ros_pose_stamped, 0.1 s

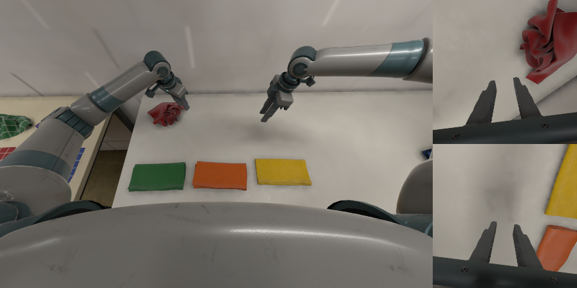R 552 -214 1004, 1 17 -98, -100 1 -1, 34. L 648 165 963, 19 -14 -97, 59 81 0, 36. Base. Head 0 62. Camera 121 0 1547, 47 0 -88, 0 -100 0
right_pose: {position: {x: 0.5523, y: -0.2141, z: 1.0036}, orientation: {x: -0.699, y: 0.709, z: 0.058, w: 0.065}}
right_gripper: {position: 0.0341}
left_pose: {position: {x: 0.6480, y: 0.1649, z: 0.9629}, orientation: {x: 0.308, y: 0.944, z: -0.037, w: 0.110}}
left_gripper: {position: 0.0355}
base: {forward: 0.0000, left: 0.0000, turn_left: 0.000}
head: {pan: 0.000, tilt: 1.082}

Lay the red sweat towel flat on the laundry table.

right_pose: {position: {x: 0.5524, y: -0.2141, z: 1.0036}, orientation: {x: -0.699, y: 0.709, z: 0.058, w: 0.065}}
left_pose: {position: {x: 0.6551, y: 0.1643, z: 0.9619}, orientation: {x: 0.215, y: 0.971, z: -0.035, w: 0.102}}
base: {forward: 0.0001, left: 0.0000, turn_left: 0.000}
